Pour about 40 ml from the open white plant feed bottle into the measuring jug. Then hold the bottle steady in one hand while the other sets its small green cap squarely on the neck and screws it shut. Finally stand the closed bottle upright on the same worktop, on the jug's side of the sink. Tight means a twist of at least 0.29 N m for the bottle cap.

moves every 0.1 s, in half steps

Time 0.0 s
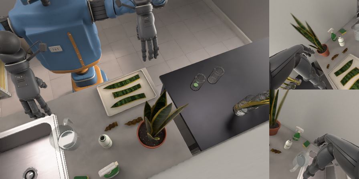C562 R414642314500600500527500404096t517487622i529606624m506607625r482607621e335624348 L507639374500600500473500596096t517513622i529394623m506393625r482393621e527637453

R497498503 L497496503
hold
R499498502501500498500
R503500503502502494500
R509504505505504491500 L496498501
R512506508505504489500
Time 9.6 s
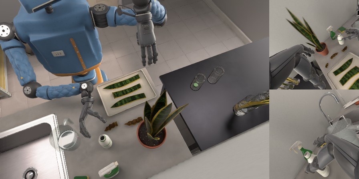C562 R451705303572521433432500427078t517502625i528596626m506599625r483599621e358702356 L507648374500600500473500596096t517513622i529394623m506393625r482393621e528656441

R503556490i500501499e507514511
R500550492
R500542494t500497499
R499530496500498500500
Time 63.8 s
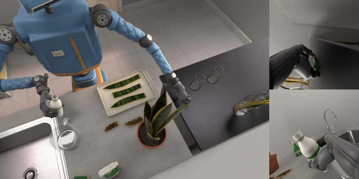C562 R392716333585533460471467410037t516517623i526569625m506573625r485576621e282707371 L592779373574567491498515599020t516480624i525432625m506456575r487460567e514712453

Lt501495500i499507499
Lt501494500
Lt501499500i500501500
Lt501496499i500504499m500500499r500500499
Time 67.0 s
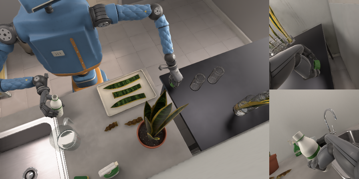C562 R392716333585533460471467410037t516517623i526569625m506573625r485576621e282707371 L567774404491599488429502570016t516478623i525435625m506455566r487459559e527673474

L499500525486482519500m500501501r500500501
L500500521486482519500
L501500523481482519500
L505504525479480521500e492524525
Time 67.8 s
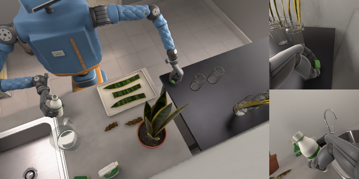C562 R392716333585533460471467410037t516517623i526569625m506573625r485576621e282707370 L570776412471584455411495546015t516478623i525435625m506456567r487459560e524680482

L503508516483484516500
L503510511488488511500
L502508507492492506500
L500506506497496503500
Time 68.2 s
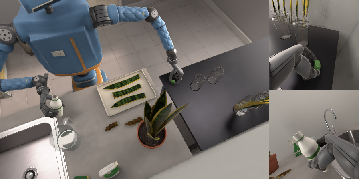C562 R392716333585533460471467410037t516517623i526569625m506573625r485576621e282707371 L570779413469578445409492540015t516478623i525435625m506456567r487459560e522685483

L499504504
hold
L500498506
L501496509
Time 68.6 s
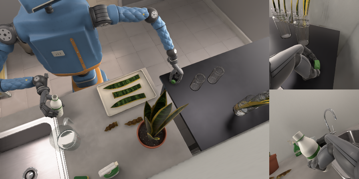C562 R392716333585533460471467410037t516517623i526569625m506573625r485576621e282707371 L571779414469578445409491539015t516477623i525435625m506456567r487459560e522686483

L503496511
L505496512
L505498512
L503500509
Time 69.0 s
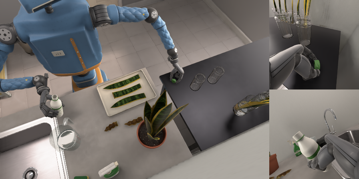C562 R392716333585533460471467410037t516517623i526569625m506573625r485576621e282707371 L572780416469578446409491540015t516477623i525435625m506456567r487459560e522686483

L501502509
L501502509t500497499i500503499
L500502508500500500500t499500500i500501500
L498502506t499501500i500499500
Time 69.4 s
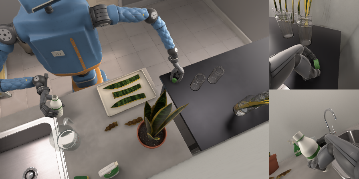C562 R392716333585533460471467410037t516517623i526569625m506573625r485576621e282707371 L573780417469578445409491539016t517477623i525434625m506456567r487459560e521687483

Lt499502500i500498500
Lt498503500i500498500
Lt498504500i500497500
Lt498510500i501491500m500500502r500500502
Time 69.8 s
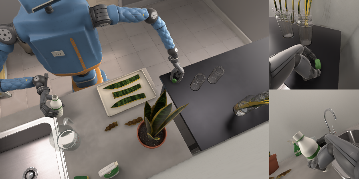C562 R392716333585533460471467410037t516517623i526569625m506573625r485576621e282707371 L573780417469578445408491539018t518479623i526431625m506456567r487459560e521687483

Lt498513500i501490500m500500505r500501504
Lt498513500m500500506r500501505
Li500495500
Lt499505500i500496500m500500503r500500502
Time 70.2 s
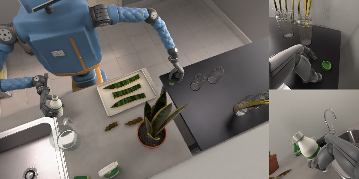C562 R392716333585533460471467410037t516517623i526569625m506573625r485576621e282707371 L573780417469578445409491539035t516492623i526424625m506457573r487460565e521687483

Li500496500r500500501
Lt500499500r500500501
Lt501496500i500501500
Lt501491500i500506499m500500499r500500499
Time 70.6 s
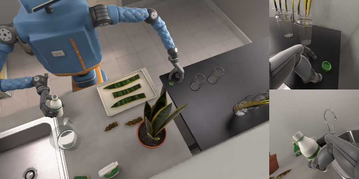C562 R392716333585533460471467410037t516517623i526569625m506573625r485576621e282707371 L573780417469578445409491540035t517491623i526422625m506457575r487460566e521687483

Lt501487500i499510499m500500497r500500497
Lt500488500i499510499
L497496501i500505500
L499490502t499499500i501496501m500500501r500500501
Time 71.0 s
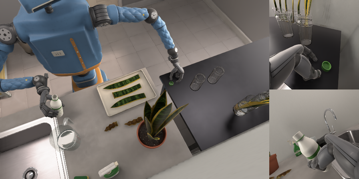C562 R392716333585533460471467410037t516517623i526569625m506573625r485576621e282707371 L573780417469578445409491539019t518480623i525432624m506457572r487460564e521687483

L499482502t498507500i501487501m500500502r500500502
L498474499501504496500t499511500i501485501m500500503r500500503
L496472499504510495500
L495472496507516492500
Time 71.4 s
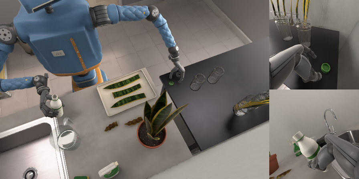C562 R392716333585533460471467410037t516517623i526569625m506573625r485576621e282707371 L573776417468580449410493544036t517490623i527417625m506457575r487460567e523682483

L495476494510520488500
L495482494511524485500
L495486494512528483500
L495488496514530483500
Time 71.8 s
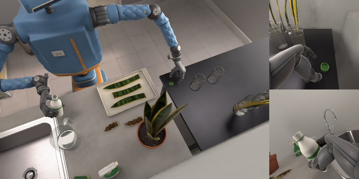C562 R392716333585533460471467410037t516517623i526569625m506573625r485576621e282707371 L573773416470587462420498560038t517491623i527417625m506457575r487460567e525677480

L497488495514530483500
L495490494514530481500
L493490496514530481500
L493488496514530483500
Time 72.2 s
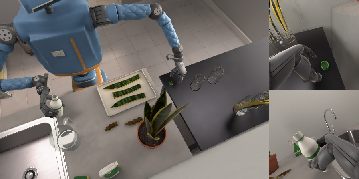C562 R392716333585533460471467410037t516517623i526569625m506573625r485576621e282707371 L572772415475594478435500576038t517491623i527417625m506457575r487460567e527673476

L493490496514528483500
L493490496511528478500
L491492495510526476500
L489492495506524475500
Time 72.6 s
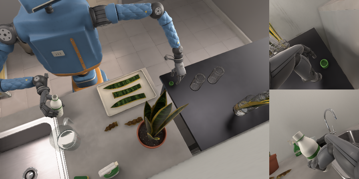C562 R392716333585533460471467410037t516517623i526569625m506573625r485576621e282707371 L572771414488599490452503588038t517491623i527417625m506457575r487460567e528668472

L489492496504522472500
L490494499503522470500
L488494498503524470500
L488494498503524470500
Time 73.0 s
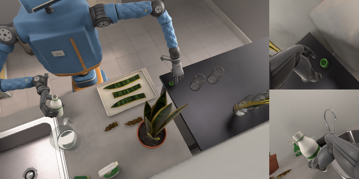C562 R392716333585533460471467410037t516517623i526569625m506573625r485576621e282707371 L571771413508599493469509595038t517491623i527417625m506457575r487460567e528665472

L488496498501522469500
L489496496501522469500
L489496496503522470500
L490496499503522470500
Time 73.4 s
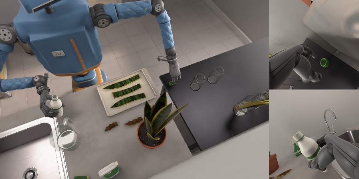C562 R392716333585533460471467410037t516517623i526569625m506573625r485576621e282707371 L569770412529595492487512598038t517491623i527417625m506457575r487460567e528664473

L490498499501522469500
L489498496500522466500
L486500498500520466500
L485500502497518468500
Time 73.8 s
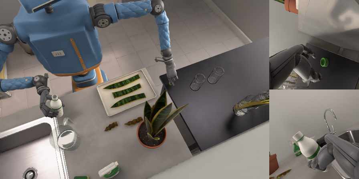C562 R392716333585533460471467410037t516517623i526569625m506573625r485576621e282707371 L568771411549586486506513599038t517491623i527417625m506457575r487460567e528664473

L485500502494516467500
L483500501492514466500
L480500502490512465500
L480500502490510465500
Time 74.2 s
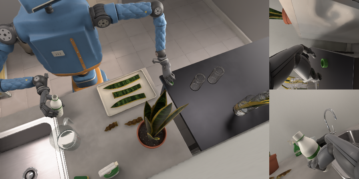C562 R392716333585533460471467410037t516517623i526569625m506573625r485576621e282707371 L565771411567570475519516597038t517491623i527417625m506457575r487460567e527668474

L480502502490512465500
L482502503489512467500
L482502503489510467500
L484502503490510472500
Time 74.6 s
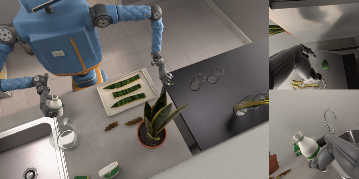C562 R392716333585533460471467410037t516517623i526569625m506573625r485576621e282707371 L562771411579549464531517593038t517491623i527417625m506457575r487460567e526676476

L487502502493508477500
L491500501495506484500
L493498502497504491500
L496498501497502495500
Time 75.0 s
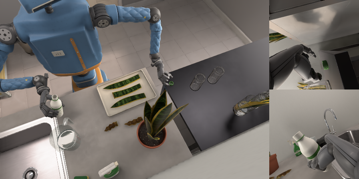C562 R392716333585533460471467410037t516517623i526569625m506573625r485576621e282707371 L561771411582539459537517591038t517491623i527417625m506457575r487460567e525681477

L497498501
hold
hold
hold
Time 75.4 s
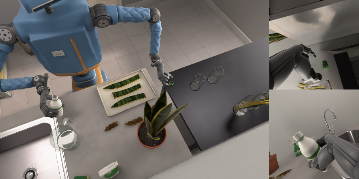C562 R392716333585533460471467410037t516517623i526569625m506573625r485576621e282707371 L561771411583539459537517591038t517491623i527417625m506457575r487460567e525682477

L500498500t500496500i499504500
L500500500t501495500i500503500
L503502499t500497500i500501500
L505504497t500498500i500502500
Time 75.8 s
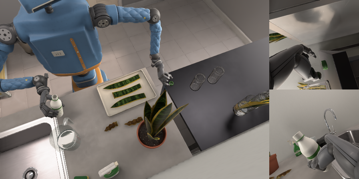C562 R392716333585533460471467410037t516517623i526569625m506573625r485576621e282707371 L561772410583539459537517591032t517487623i527419625m506457575r487460567e525683477

L505508497t500495500i499506499m500500498r500500498
L505510497t500499500i500502500m500499500r500500499
L508510496t500502500i500499500r500500501
L508510496m500500501r500500501
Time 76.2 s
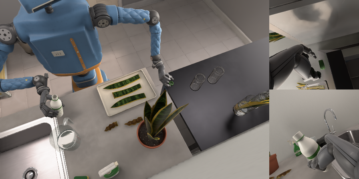C562 R392716333585533460471467410037t516517623i526569625m506573625r485576621e282707371 L563775409583539459537517591031t517486623i526421625m506456575r487460566e524686477

L505512497
L505512497
L505510497
L503508499
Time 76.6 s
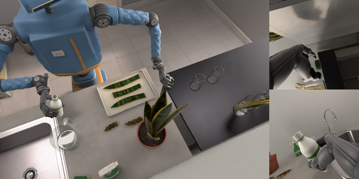C562 R392716333585533460471467410037t516517623i526569625m506573625r485576621e282707371 L565778409583539459537517591032t517487623i526421625m506456575r487460567e523690476

L499504502
L497502501
L497500501
hold
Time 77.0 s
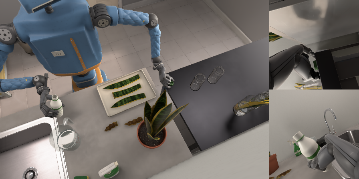C562 R392716333585533460471467410037t516517623i526569625m506573625r485576621e282707371 L565779409583539459537517591032t516487623i526421625m506456575r487460567e522691476

Lt501496500i500503500
Lt500494500i499505500
hold
Lt500496500i499505500
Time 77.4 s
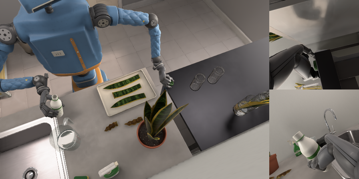C562 R392716333585533460471467410037t516517623i526569625m506573625r485576621e282707371 L565779409583539459537517591025t516482623i526425625m506456575r487460567e522691476

Lt500496500i499505500
Li499505500
Lt500496500i499505500
Lt500496500i499505500
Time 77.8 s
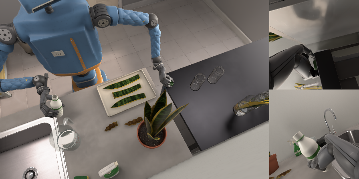C562 R392716333585533460471467410037t516517623i526569625m506573625r485576621e282707371 L565779409583539459537517591018t517478623i525432625m506456575r487460567e522691476

Lt500496500i499505500
Lt500496500i499506500
Lt501497500i500504499
Lt501493499i499507498m500500497r500500498
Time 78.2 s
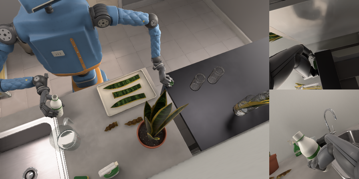C562 R392716333585533460471467410037t516517623i526569625m506573625r485576621e282707371 L565779409583539459537517591016t516477624i525434625m506456575r487460566e522691476

Lt501490497i499510496r500500497
Li499509497m500500497r500500497
Lt502488498i499511497m500500497r500500497
Lm500500497r500500497
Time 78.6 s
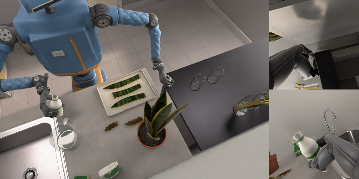C562 R392716333585533460471467410037t516517623i526569625m506573625r485576621e282707371 L565779409583539459537517591014t516476623i525435625m506456570r487460562e522691476

Lm500500497r500500497
hold
L497492501m500500497r500500497
L499488502501498503500
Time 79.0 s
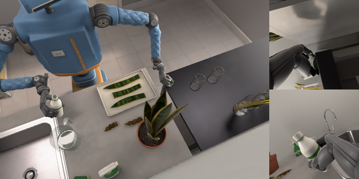C562 R392716333585533460471467410037t516517623i526569625m506573625r485576621e282707371 L565779409582539459537517591014t516476623i525435625m506456567r487460559e522691476

L501484503502498507500m500500497r500499498
L501482503505496512500
L502480501507494519500
L504482501509492526500m500499498r500499499
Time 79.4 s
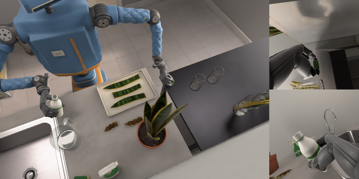C562 R392716333585533460471467410037t516517623i526569625m506573625r485576621e282707371 L565776409579550464531517593014t516476623i525435625m506456565r487459558e524684476

L505484504509490530500
L507486504511490533500
L508488502512490535500
L508488502512490535500
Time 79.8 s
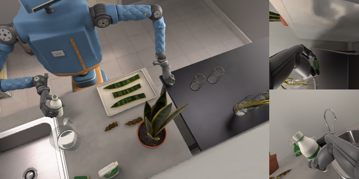C562 R392716333585533460471467410037t516517623i526569625m506573625r485576621e282707371 L567775410566571475519516597014t516476624i525435625m506455563r487458557e527674475

L508488502510488535500
L508488502510488535500
L510490503508488534500
L509492505504484533500
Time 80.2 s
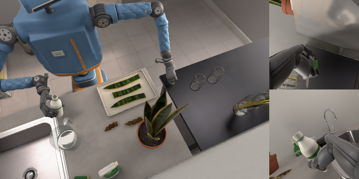C562 R392716333585533460471467410037t516517623i526569625m506573625r485576621e282707371 L568774411547587486507512599014t516476624i525435625m506455563r487458557e528668474

L507494504503482532500
L505494504501480532500
L505494504499478531500
L505496504497476530500
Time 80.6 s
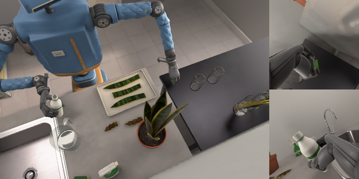C562 R392716333585533460471467410037t516517623i526569625m506573625r485576621e282707371 L569774411527596492488512599014t516476624i525435625m506455563r487458557e528667473

L505496504497478529500
L503498505498482527500
L503496505499482525500
L503498505499480525500
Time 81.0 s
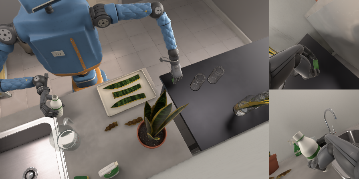C562 R392716333585533460471467410037t516517623i526569625m506573625r485576621e282707371 L570774412509599493472509596014t516476624i525435625m506455563r487458557e528669473

L503496503498480527500
L504498508499480529500
L504498508497478530500
L504498508496474528500
